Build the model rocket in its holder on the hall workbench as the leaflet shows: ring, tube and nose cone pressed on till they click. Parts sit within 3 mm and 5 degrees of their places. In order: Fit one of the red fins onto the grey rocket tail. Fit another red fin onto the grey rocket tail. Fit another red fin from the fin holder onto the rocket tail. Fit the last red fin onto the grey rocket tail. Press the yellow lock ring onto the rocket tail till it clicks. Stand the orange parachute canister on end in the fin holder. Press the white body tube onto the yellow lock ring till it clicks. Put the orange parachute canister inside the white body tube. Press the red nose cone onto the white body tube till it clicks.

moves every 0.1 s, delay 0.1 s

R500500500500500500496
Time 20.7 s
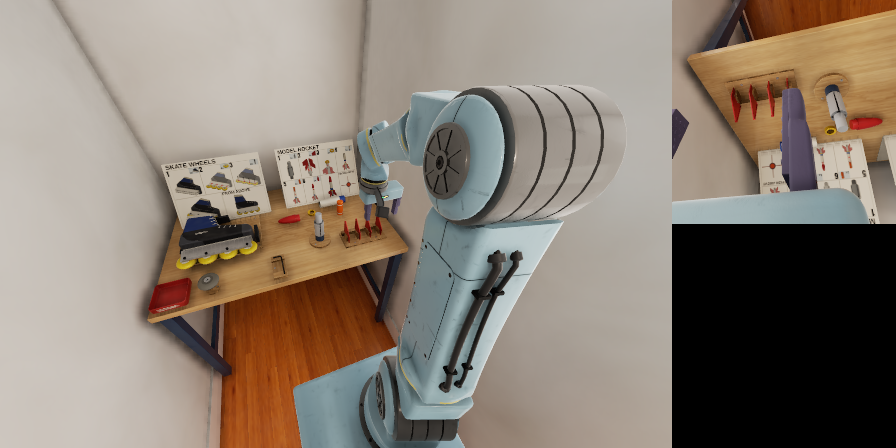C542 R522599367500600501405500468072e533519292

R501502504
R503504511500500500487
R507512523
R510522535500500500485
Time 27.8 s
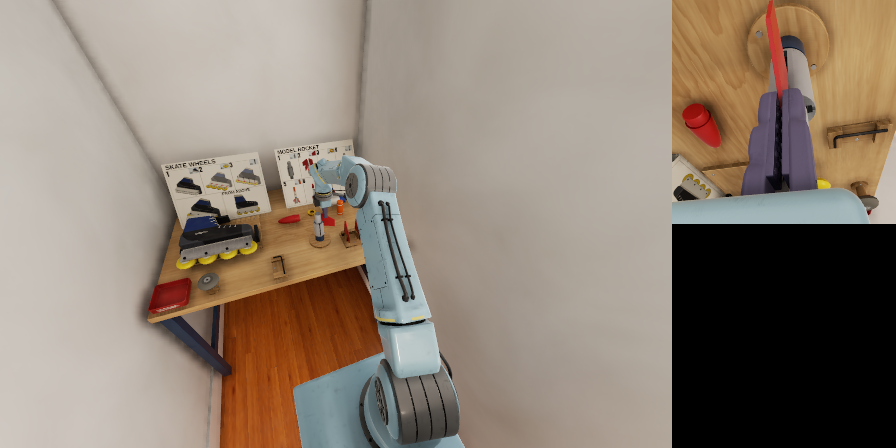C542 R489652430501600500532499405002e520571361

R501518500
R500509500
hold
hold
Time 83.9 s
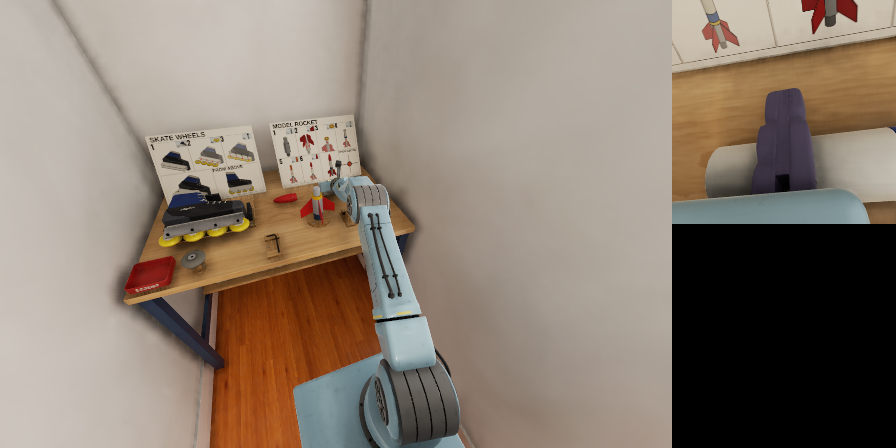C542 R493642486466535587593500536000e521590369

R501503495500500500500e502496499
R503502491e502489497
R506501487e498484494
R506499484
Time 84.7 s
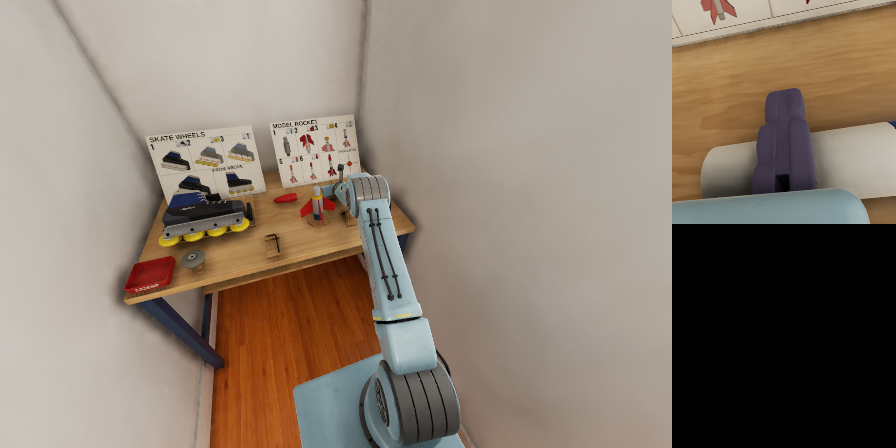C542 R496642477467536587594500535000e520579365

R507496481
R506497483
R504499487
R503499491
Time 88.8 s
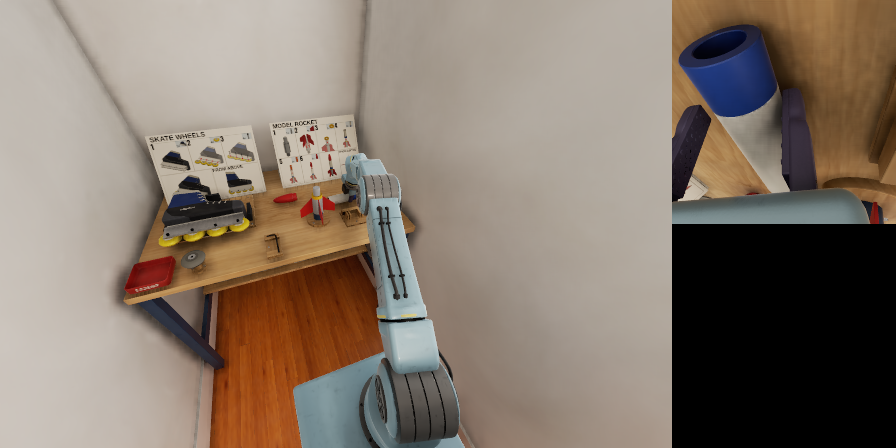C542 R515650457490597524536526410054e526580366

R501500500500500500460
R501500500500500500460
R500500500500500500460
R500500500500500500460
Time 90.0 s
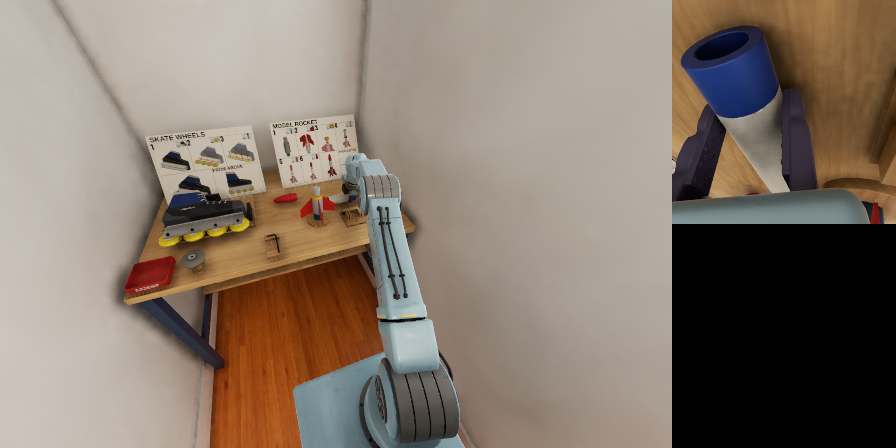C542 R515649457490597524536526410040e526580366

R494469496495500512500
R485456486492501521500
R474452477489501528500
R469449471488501531500
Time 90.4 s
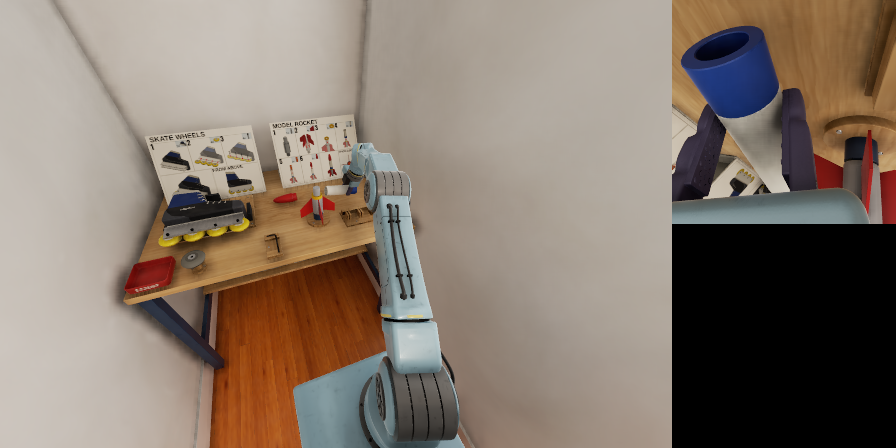C542 R511635453469594516529525408040e531577365

R467450469488501532500
R467450468488501532500
R466450467488501532500
R465451466488501533500
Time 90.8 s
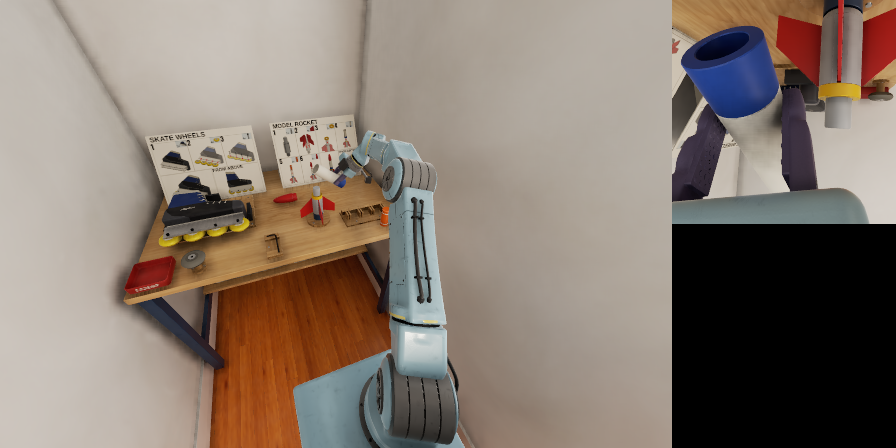C542 R497614440430572502517520404040e541566359

R464455464487501534500e518480484
R462468462486501536500e518486488
R463483463487501536500e520497494
R474498474489501530500
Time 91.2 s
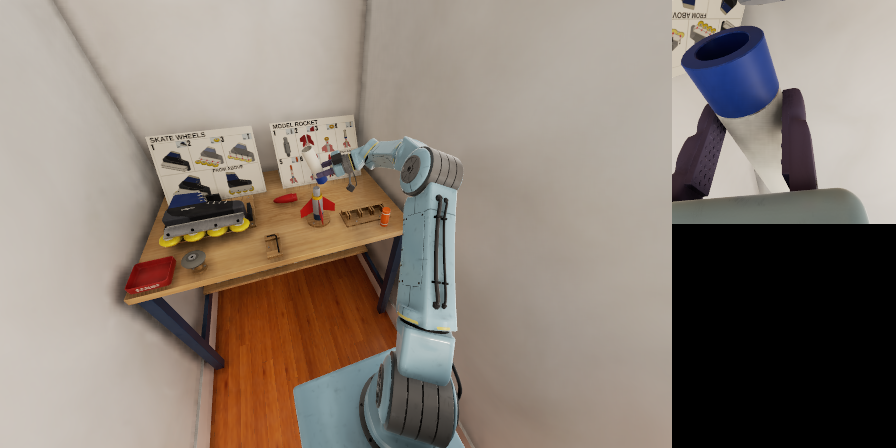C542 R481598424404528494509508401040e549558353

R486507486491501522500
R494507495495501513500
R498503498
hold
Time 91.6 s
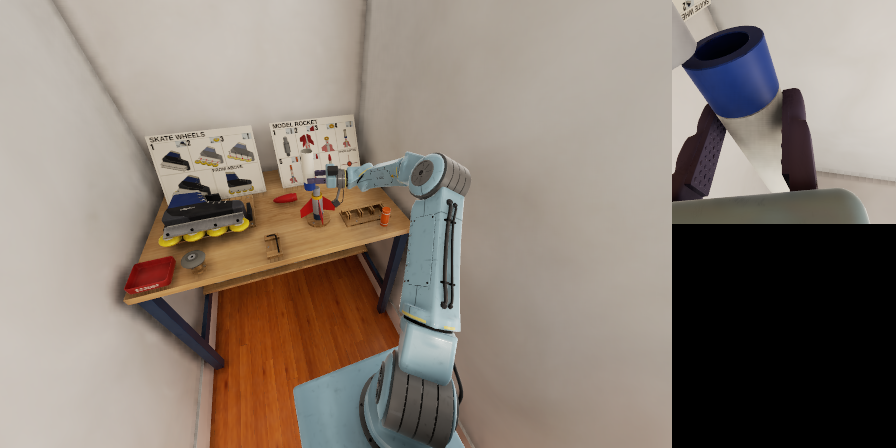C542 R475599418400500494506500400040e555563355

hold
R507500504
R513500508
R514501509
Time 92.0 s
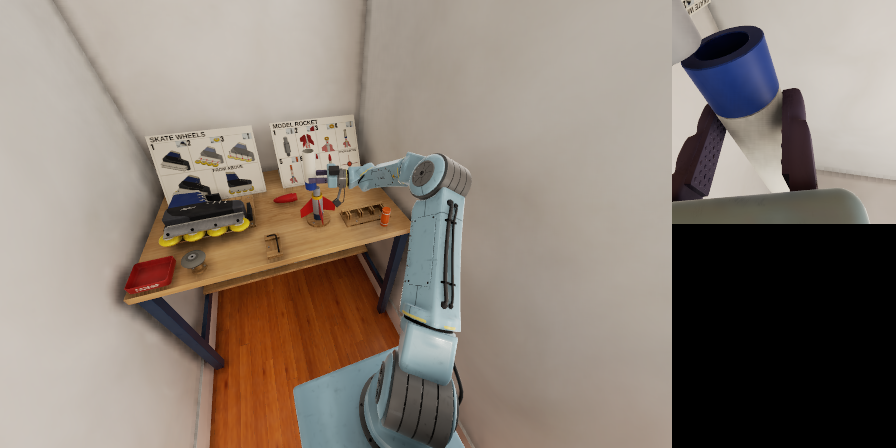C542 R478599420400500494506500400040e556564355

R509503507
R505504504
R502504501
R500504500
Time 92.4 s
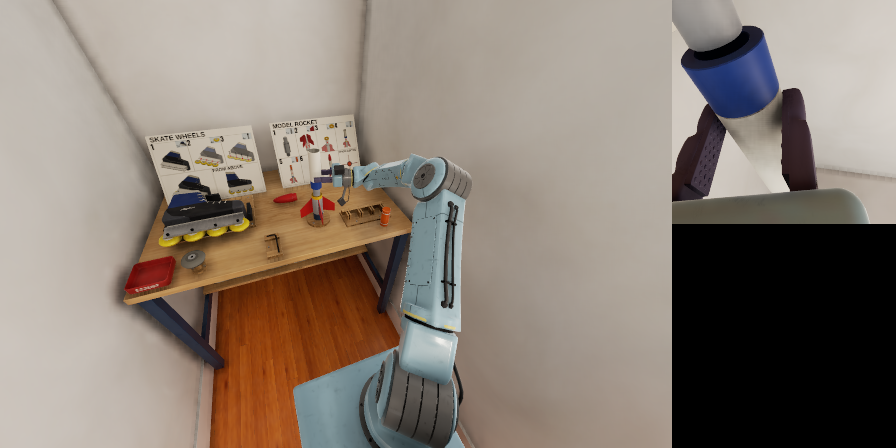C542 R481601422400500494506500400040e557566356

R499504500
R499503500
hold
hold
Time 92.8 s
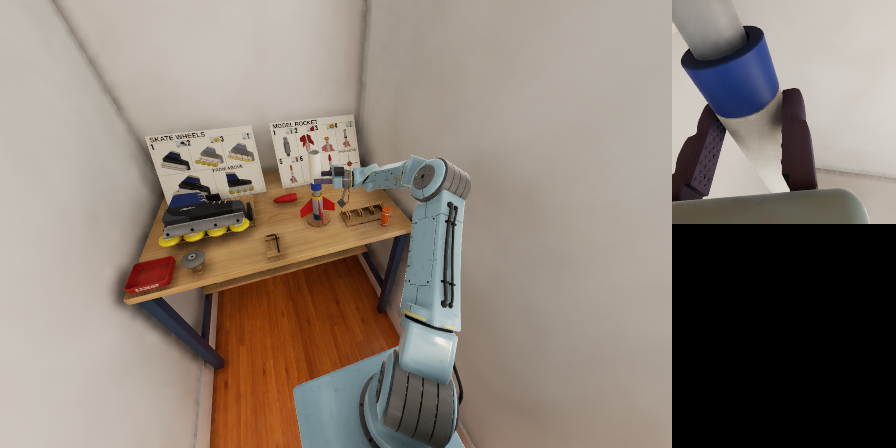C542 R481602422400500494506500400040e558567357

hold
R500501500
R500503500
hold
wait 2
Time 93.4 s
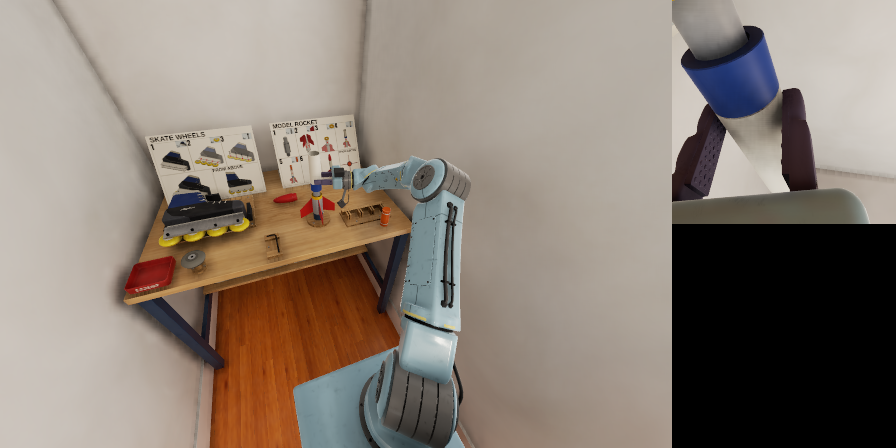C542 R481603422400500494506500400040e558567357

R500511500
R500522500
R501523500
R501516499
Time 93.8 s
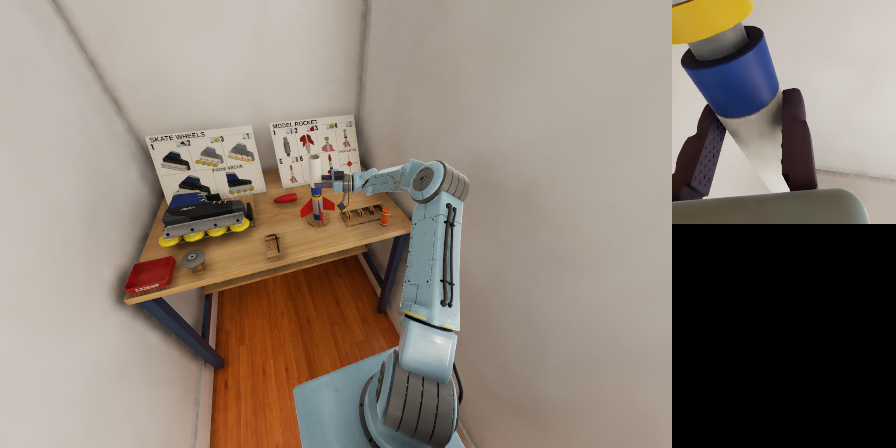C542 R481608422400500494506500400040e558570358

R500513500
R500511501
R501504500
R501500500
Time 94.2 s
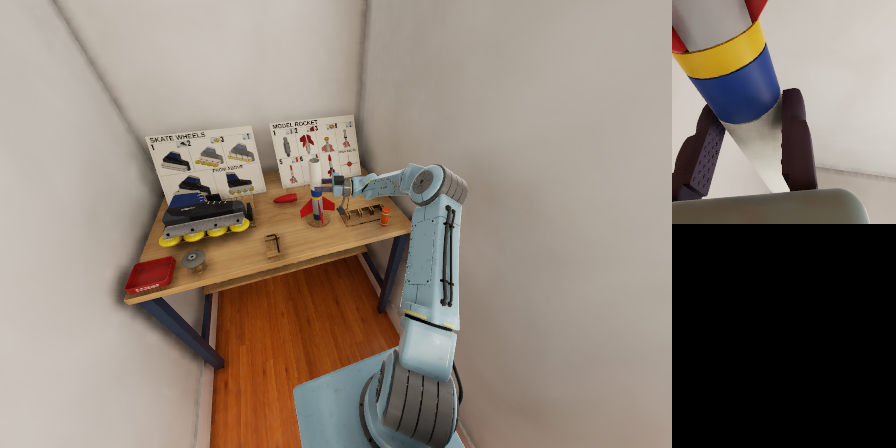C542 R481610422400498494506502400040e559572360

R500499500
hold
hold
hold
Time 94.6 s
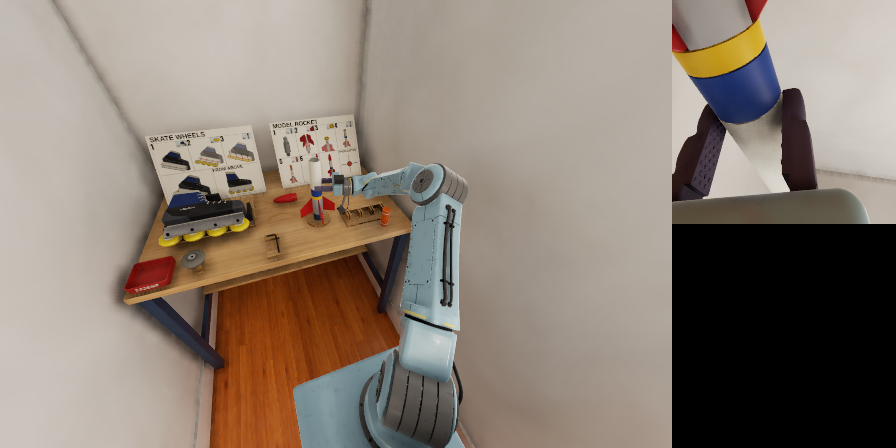C542 R481610422400500494506501400040e559571359

R501499499499499499514
hold
R500500500499500500500
hold
hold
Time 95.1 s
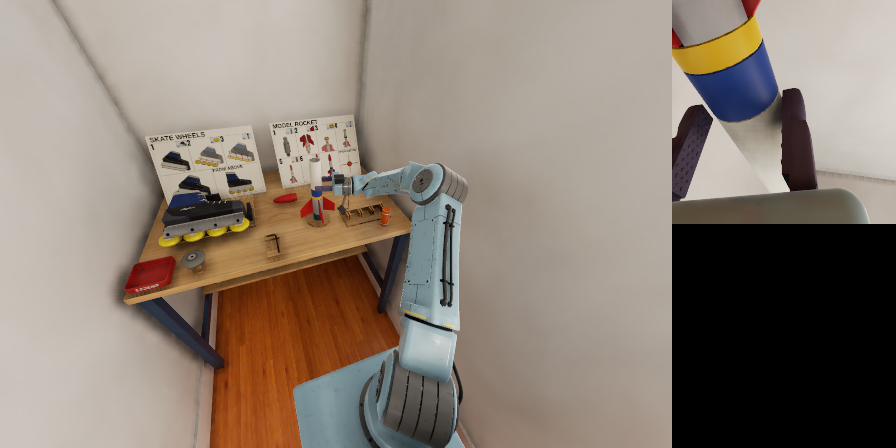C542 R481609422400500493507500400054e559571359

hold
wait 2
R501500498
R504500497500500499497
R515500497500500496500
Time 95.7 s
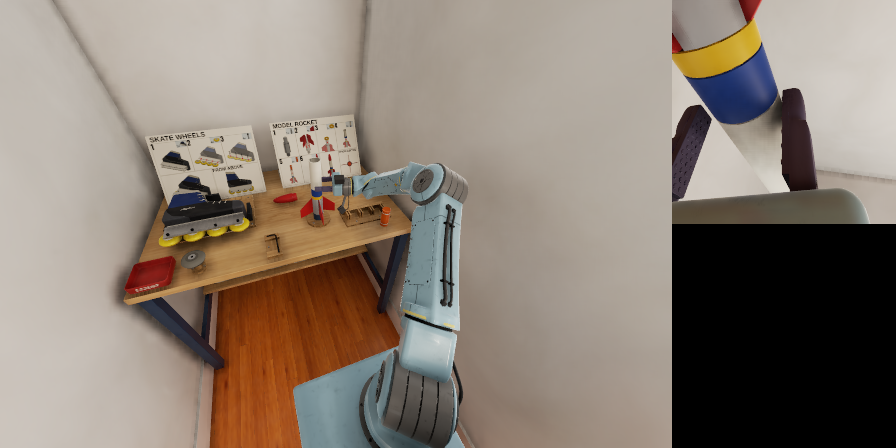C542 R481610421400500493507500400054e559571359

R527502499499501490496
R536507498499502477500
R540512497498502465500
R544513496498502459500
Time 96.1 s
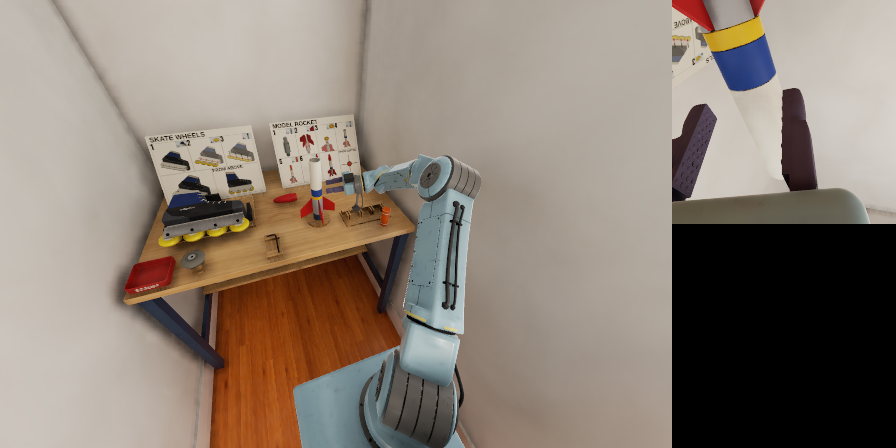C542 R494612420403525495504497400050e560564354

R546515496498503458496e472467480
R546515495498503459500e469473484
R547514494497503458500
R547513495497502458500
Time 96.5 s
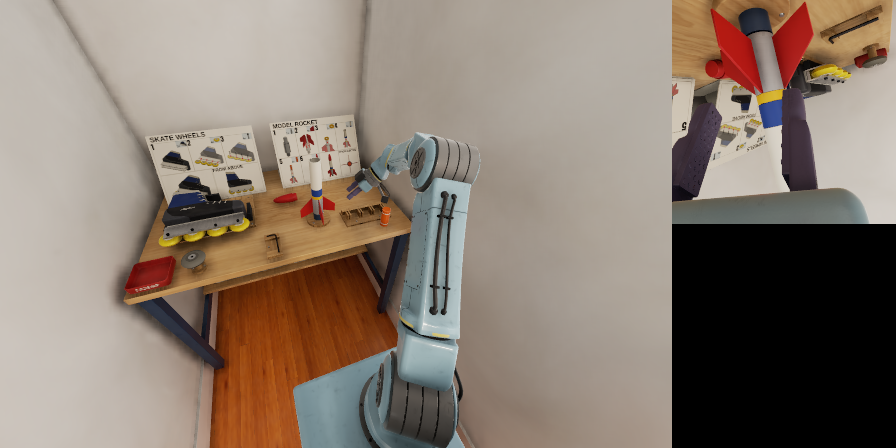C542 R514619418435576497496493400046e550550345

R546512495498502458500
R547512495498502457500
R547510494497502457500
R543509495497502458500
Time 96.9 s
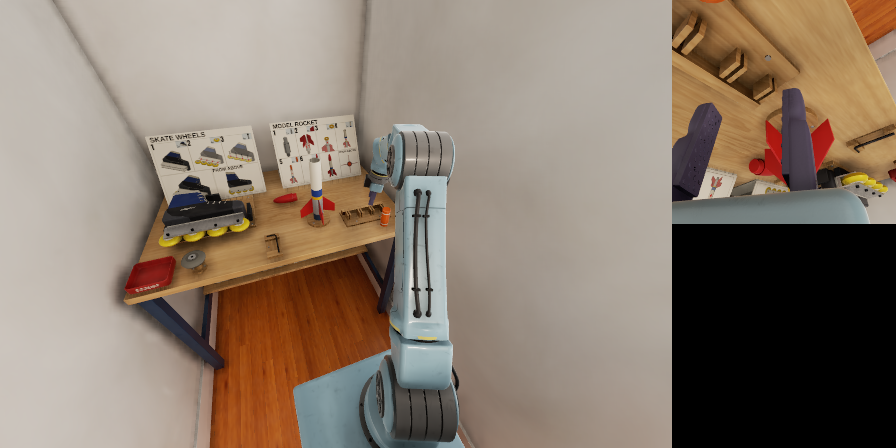C542 R534624416491599495487494401046e537545342

R538508495498502459500
R526509497498501466500
R513509499498501475500
R505507500499501486500
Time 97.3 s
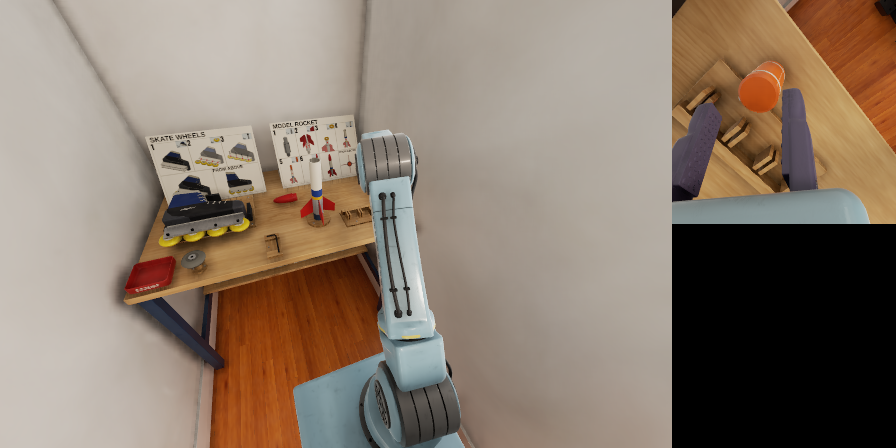C542 R548628414542590491481499402046e522548344

hold
hold
hold
hold
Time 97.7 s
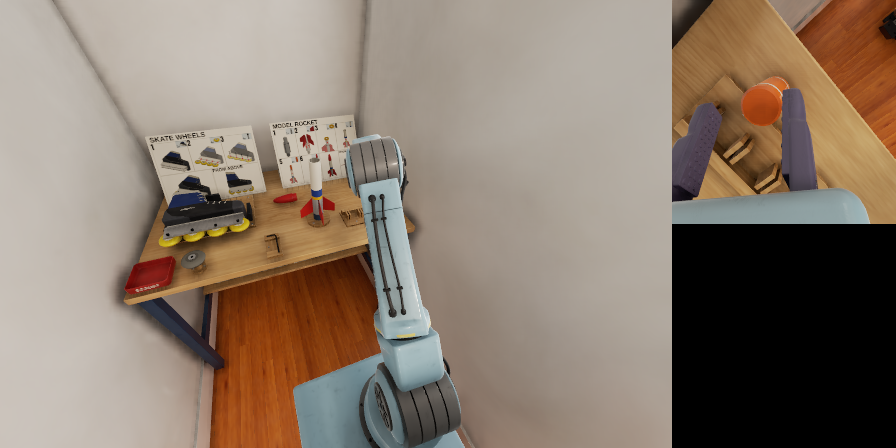C542 R549629414549587490480500402046e518550345

hold
R500501500
hold
R500501499
hold
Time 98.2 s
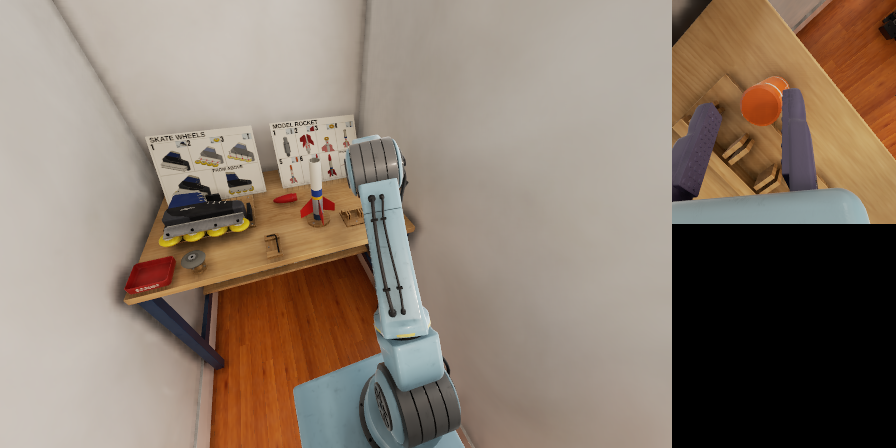C542 R549629414549587490480500402046e518550346

hold
hold
R499510503
R499519506499499500460
R499515505499499499460
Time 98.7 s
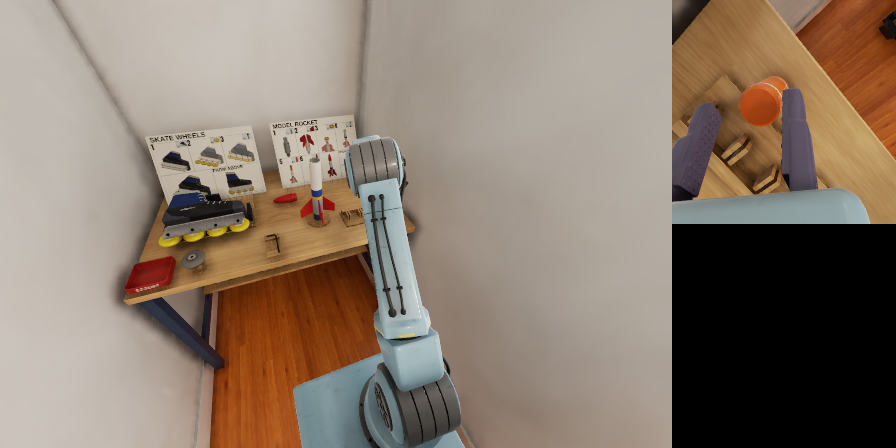C542 R549631415549587491480500402046e517551346

R500505501500500500460
R500500499501500500463
hold
R500500500500500500500
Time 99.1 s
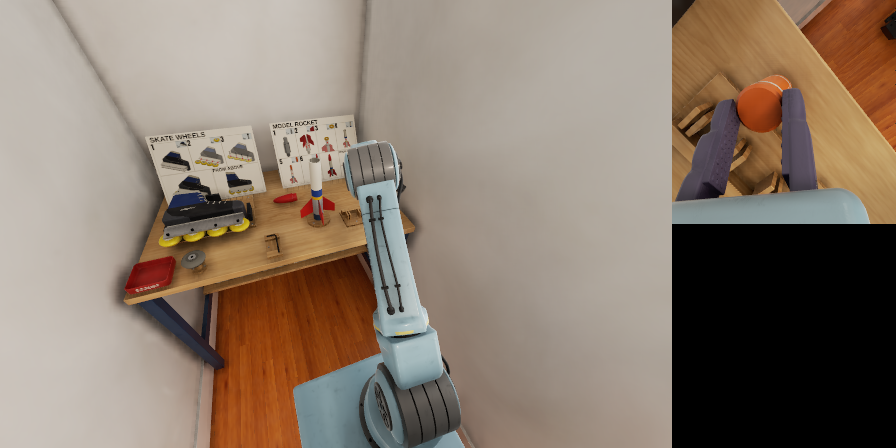C542 R548634415549587490481500402031e517553348

hold
hold
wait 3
R500499500
hold
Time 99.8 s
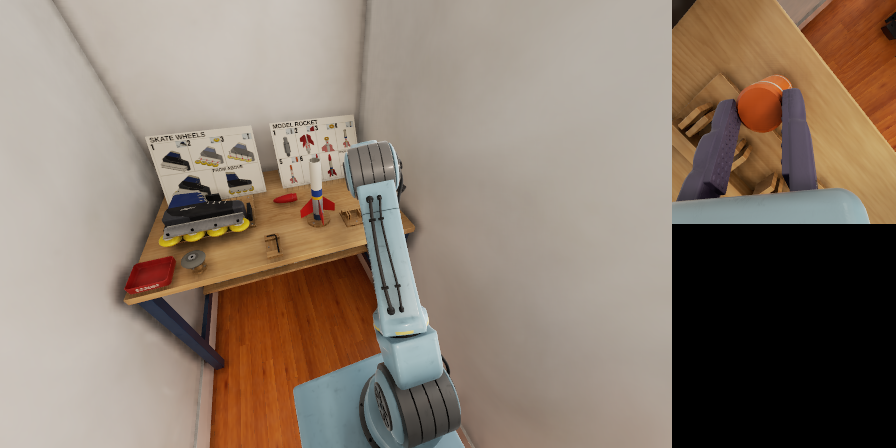C542 R549634415549587490481500402030e517553348

hold
hold
R499485501500497500500
R496469502500493500500
R487455503500487500500
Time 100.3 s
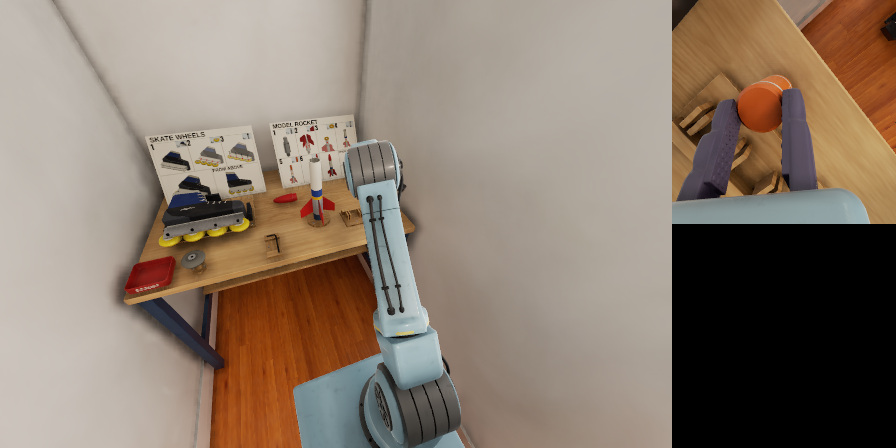C542 R548632416549586491483500402030e517552347

R477450505500482500500
R469448506500480500500
R466451507499481500500
R463452508499481500500
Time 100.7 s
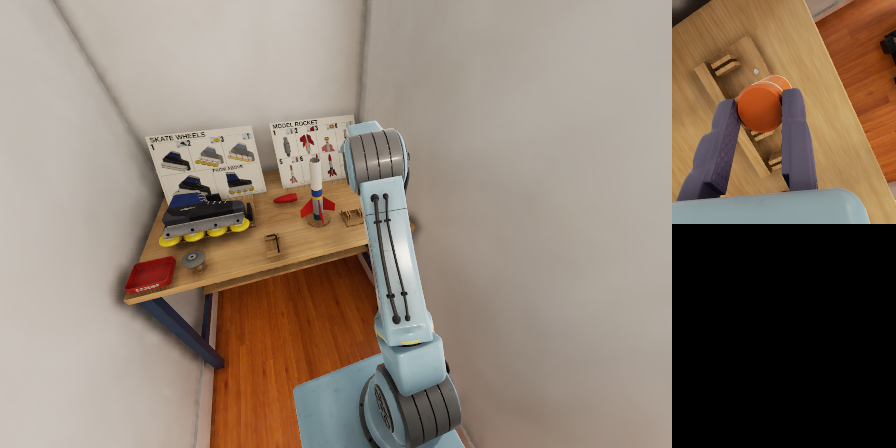C542 R540611418550587504507500400030e516543338

R463453507500481500500
R462452507500481500500
R462453507500481500500
R462455507500481500500
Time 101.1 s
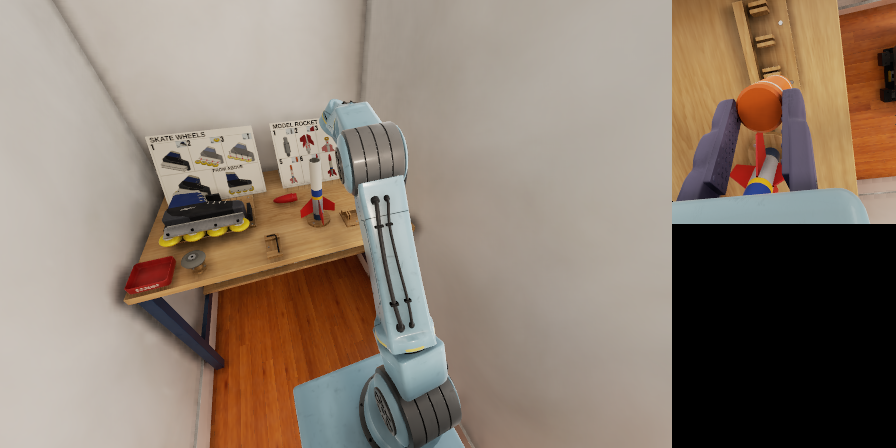C542 R523590421547587518535500407030e513539332

R461455507500481500500
R457456508500480500500
R454462508500478500500
R452475508500475500500
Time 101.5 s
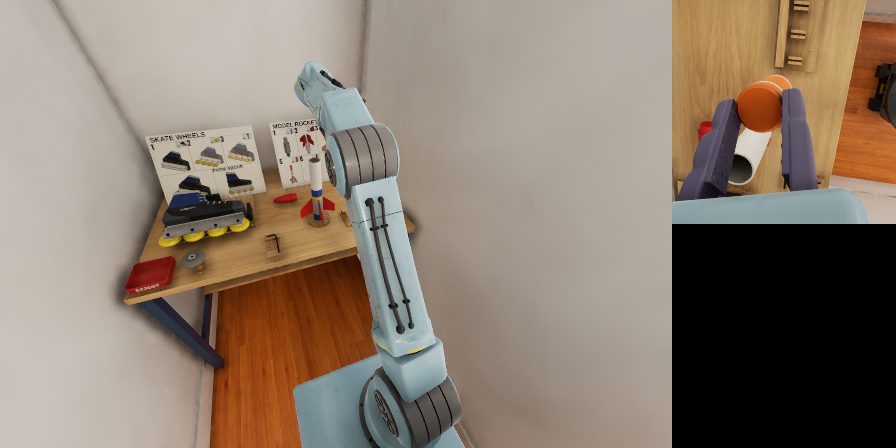C542 R506570423540586531561500421030e509540331

R453487507500473500500
R465501505499477500500
R482508503500483500500
R494507502500491500500
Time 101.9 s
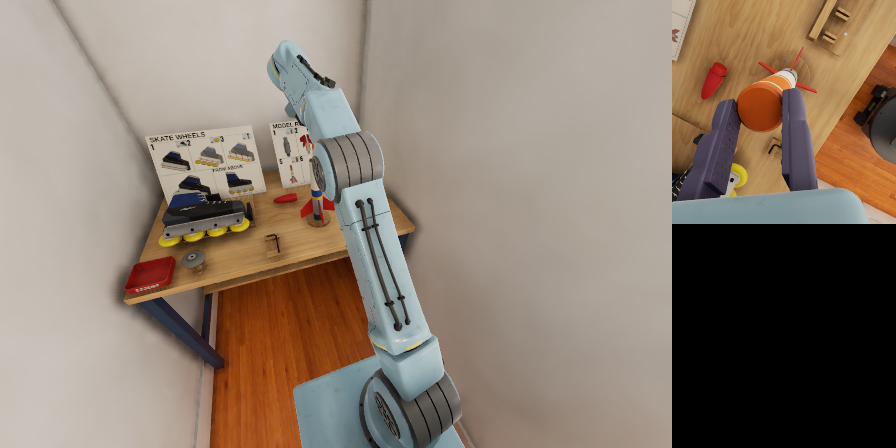C542 R487563426526587543586499449030e505543333

R498503500500497501500
R499502501
hold
hold
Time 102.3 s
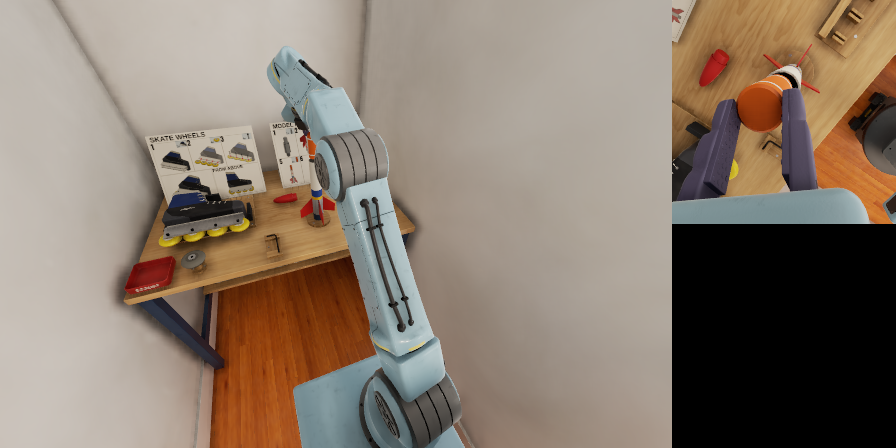C542 R485565426522587545590500456030e506542332

R501504499
R502507497
R502508498
R501507499
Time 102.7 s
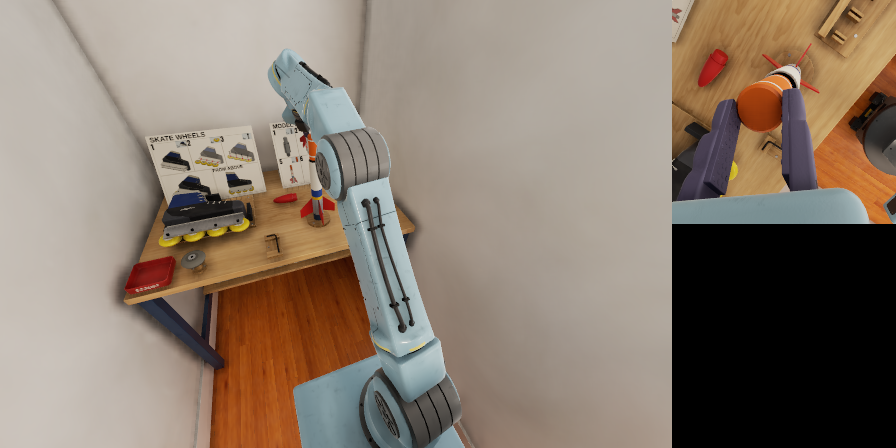C542 R485567426522587545590500456030e506541331

R500505500
hold
hold
R500511500
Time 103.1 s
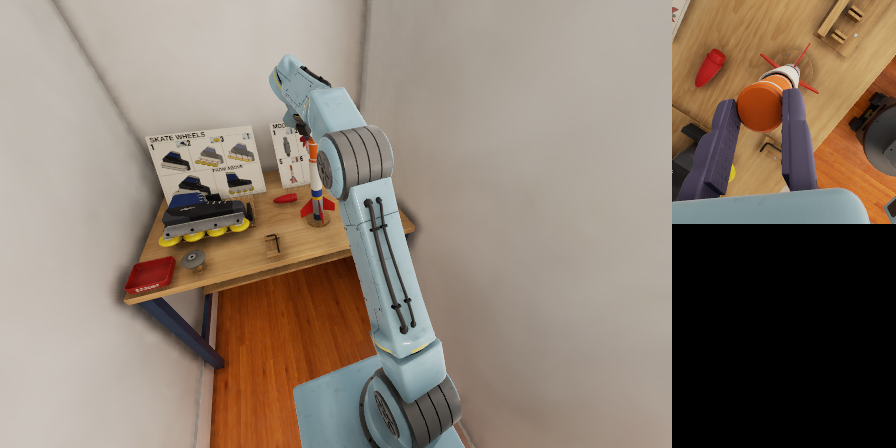C542 R486569426522587545590500456030e507540330

R500522500
R500528500
R500527500
R500523500
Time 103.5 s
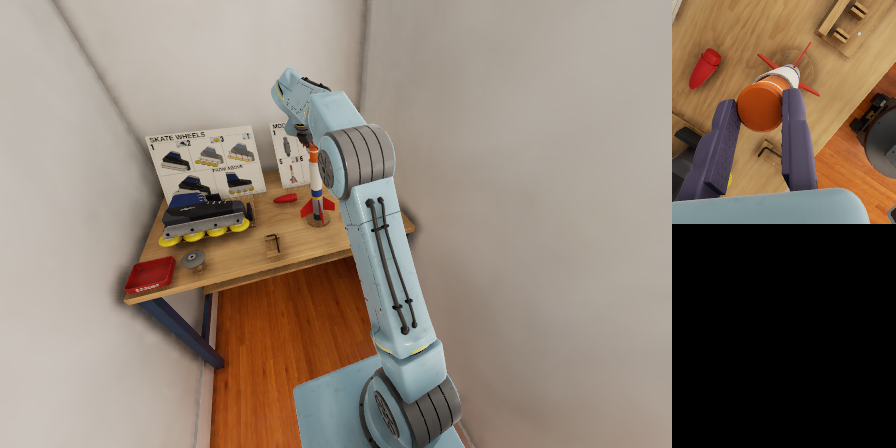C542 R485576426522587545590500456030e507539329

R500517500
R500509500
hold
hold
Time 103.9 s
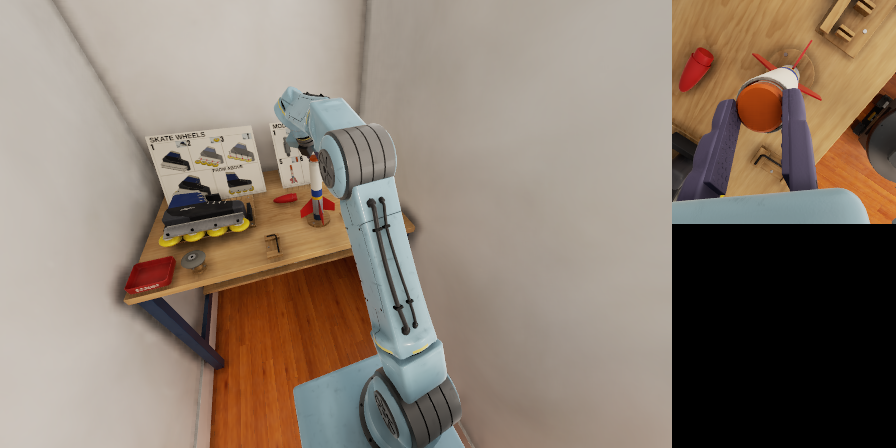C542 R485584426522587545590500456030e508539329

R500500500500500500513
hold
hold
hold
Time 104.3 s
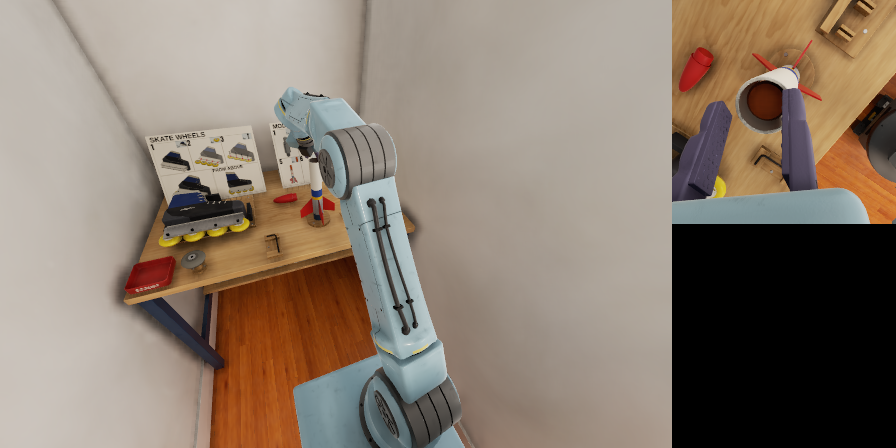C542 R485584426522587545590500456043e508539329

hold
hold
R501499499
R502497497500499500497
R500492496502498500500
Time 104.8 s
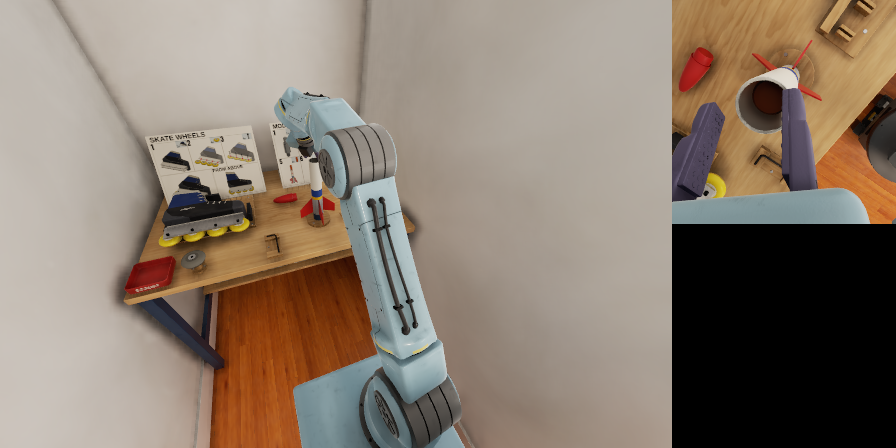C542 R486584426522587545590500456043e508539329

R495488499504496499491
R484489510508492499500
R473494524510488498490
R464506534511487498500
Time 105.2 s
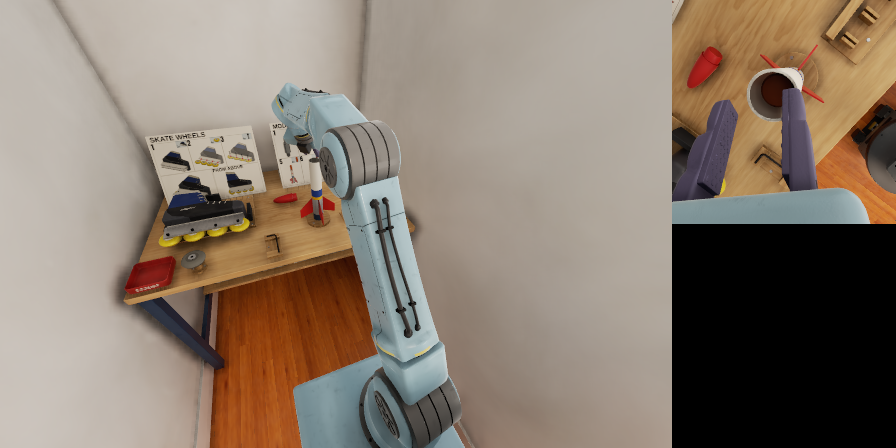C542 R483580427520583552593502462034e508537327

R461520538511487499487
R464532536511488499500
R468540533510490499490
R470546530509490499500
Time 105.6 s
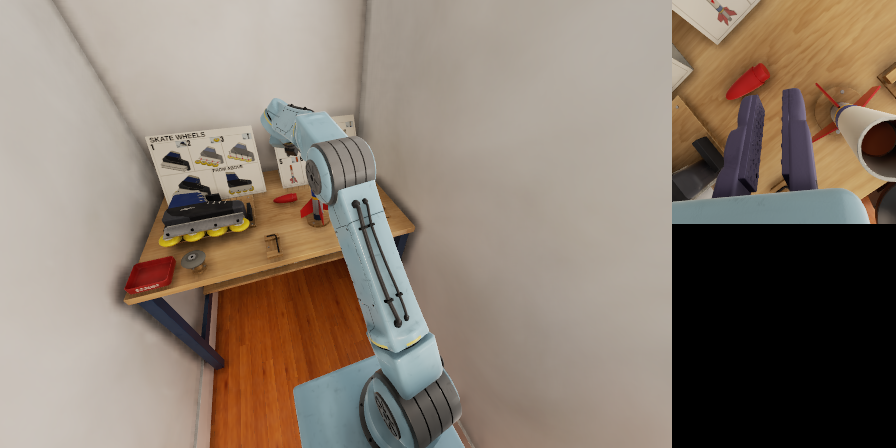C542 R467587442510573567598504481014e501547336

R472548528509490499492
R473548527509491499500
R473549527509491499500
R473550528508490499500
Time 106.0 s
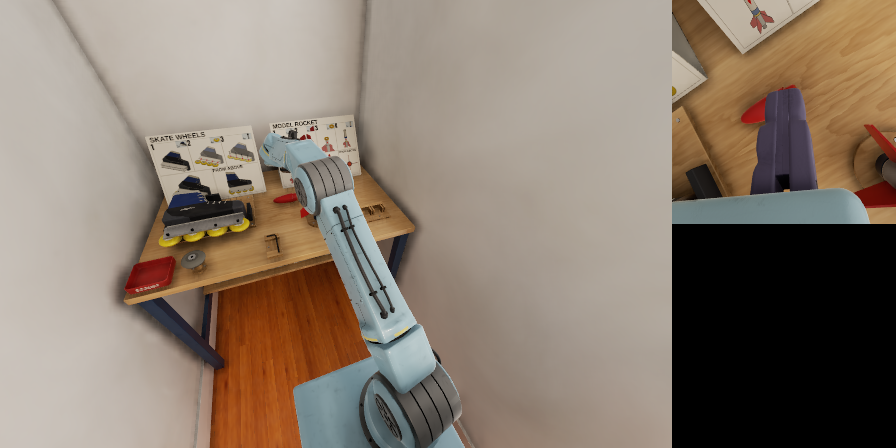C542 R455607454502564577600504495000e493561345

R475549526508490499500
R477551524509490499500
R479551521509490499500
R487543513507492499500
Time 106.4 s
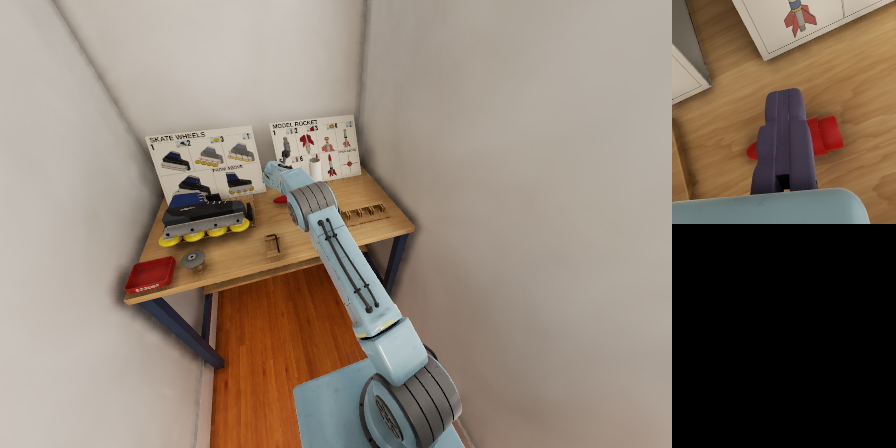C542 R444628466491554584600502509000e486581353

R495534506505495499500
R498517502503497500500
hold
hold
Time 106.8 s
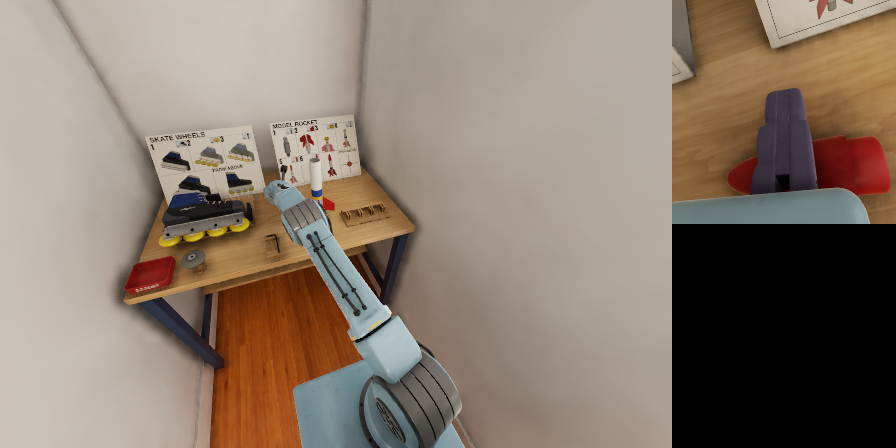C542 R440642469485547587598499518000e481593355

hold
R501507499
R502512498
R501511499500499500500
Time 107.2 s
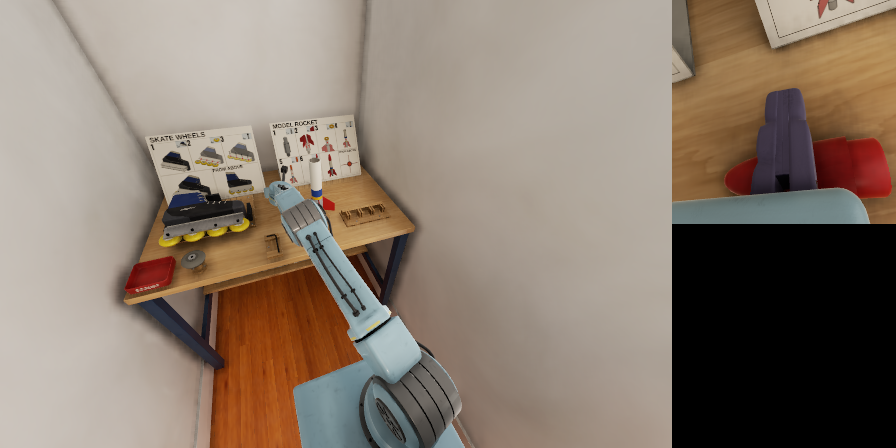C542 R440644469484547587598500518000e480593355

R501505499
R501503495
R503502490
R504501486
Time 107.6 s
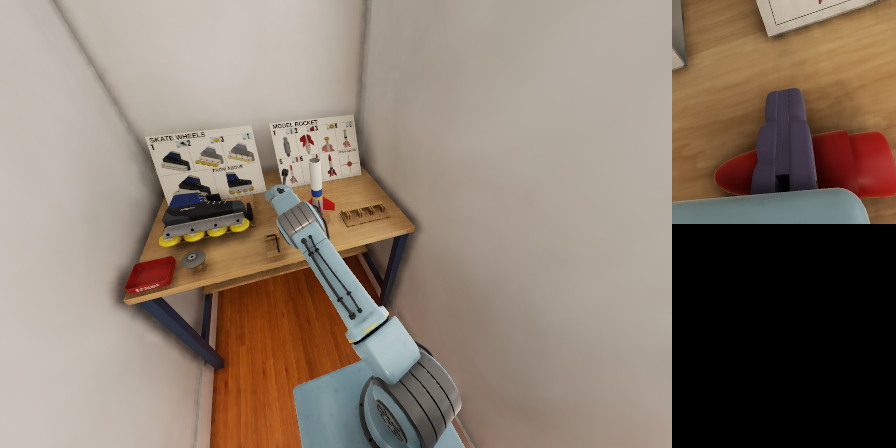C542 R440646468484547587598500519000e478594353

R504500484
R505499481
R506499479
R506497479
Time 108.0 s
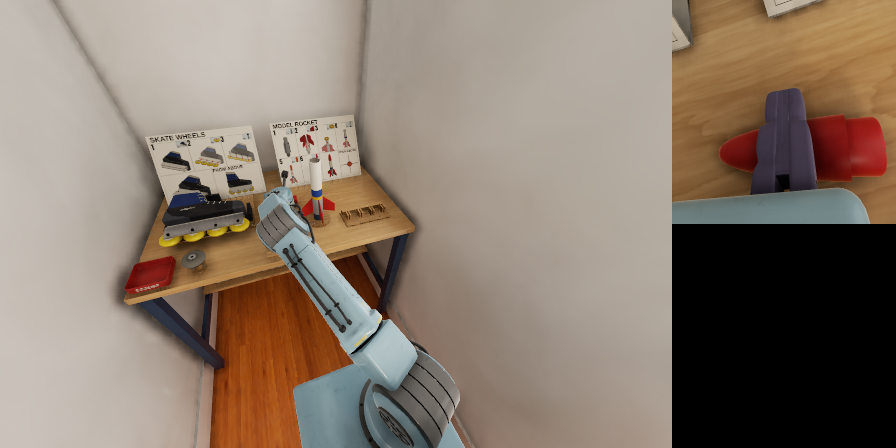C542 R441644461483547587598500519000e468589344

R505495480
R504495481
R504496482
R503497486
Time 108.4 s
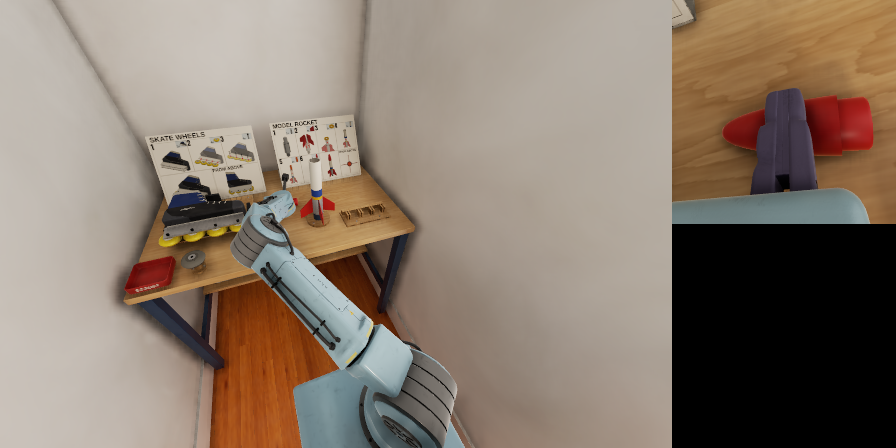C542 R444643452483547586598500519000e458588333

R502499490500501500500
R501500495
hold
R500497500
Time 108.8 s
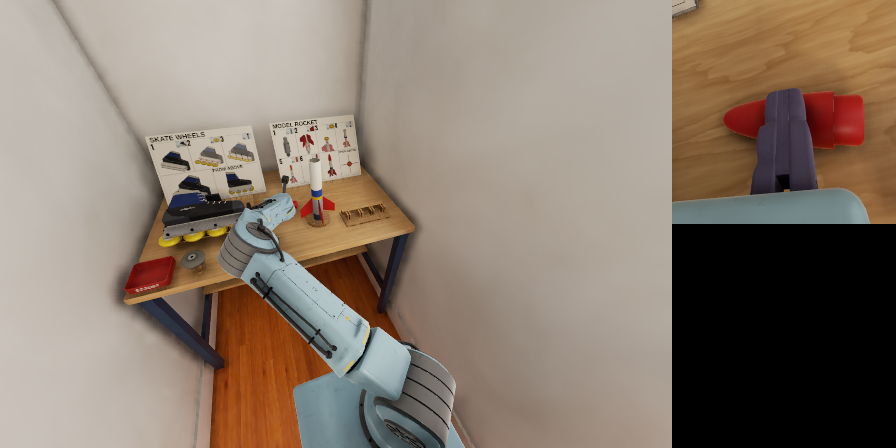C542 R445642448484547587598500518000e455587328

R499494500
R500491500
R500490500
R500493500
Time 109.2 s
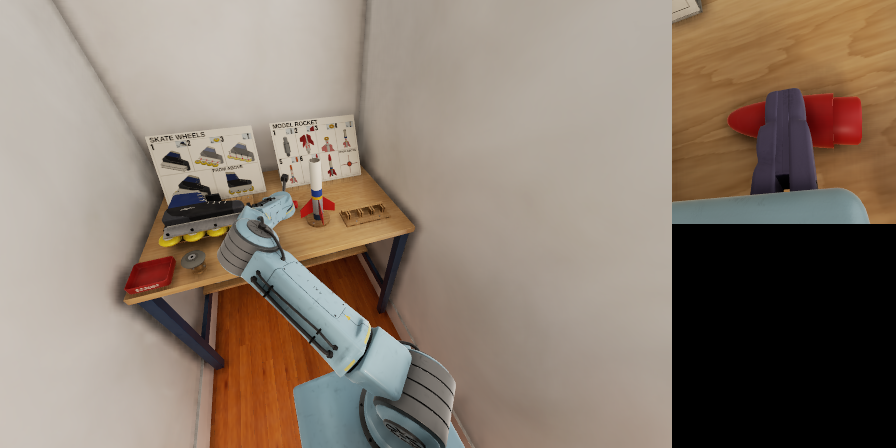C542 R445640448484547587598500518000e456585328

hold
hold
R501505506498501501500
R502510512495503502500
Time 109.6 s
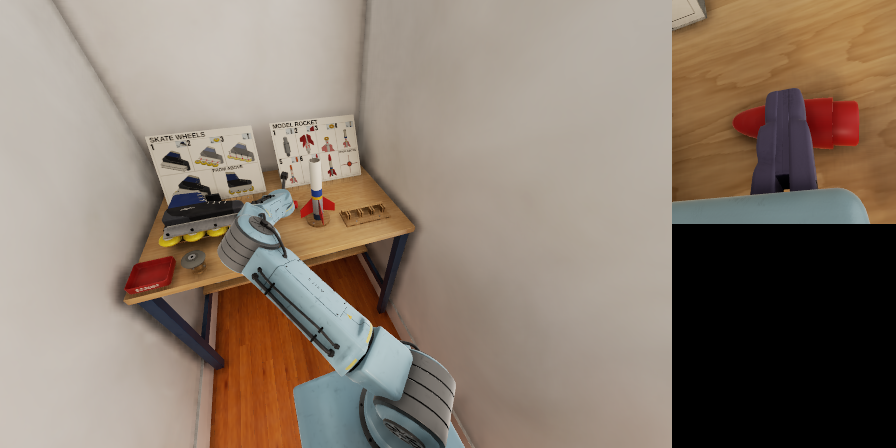C542 R444638448484547587598500518000e457583328

R504513515494503502500
R502512514495503502500
R501516514494503502500
R501516513495503502500
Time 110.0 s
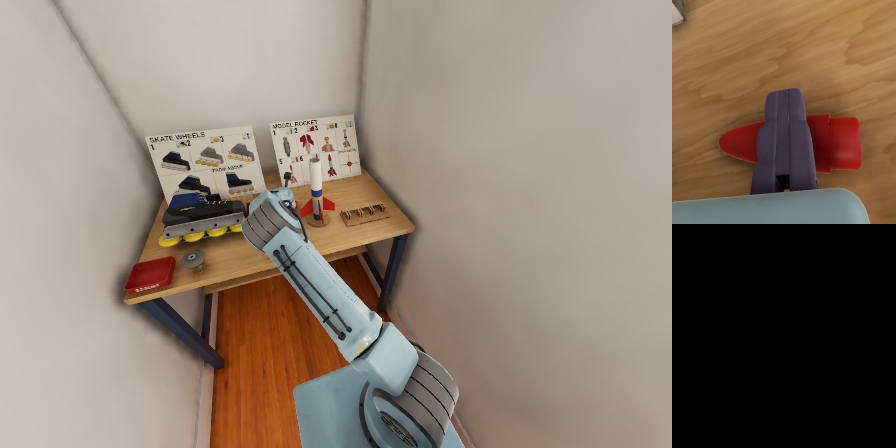C542 R445643453487553584599504514000e468580339

R502511507497502501500
R499507499
R499505494
R500503489
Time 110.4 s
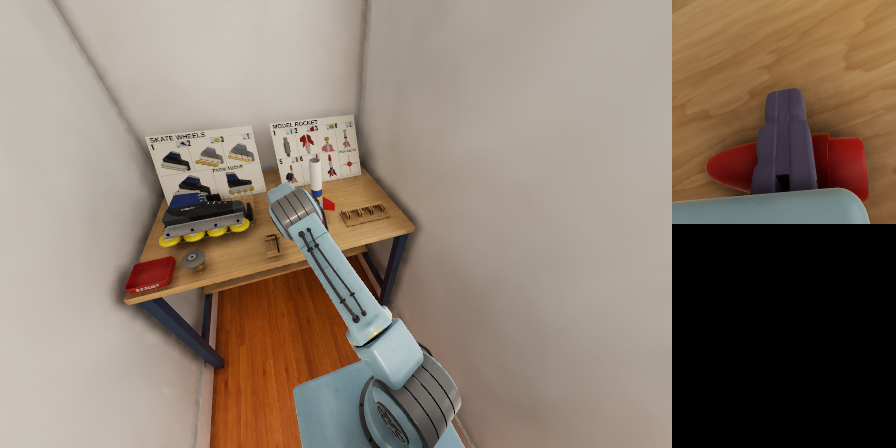C542 R446646457488557582599506510000e477580348

R500502484
R500501482
R501500480
R501499479
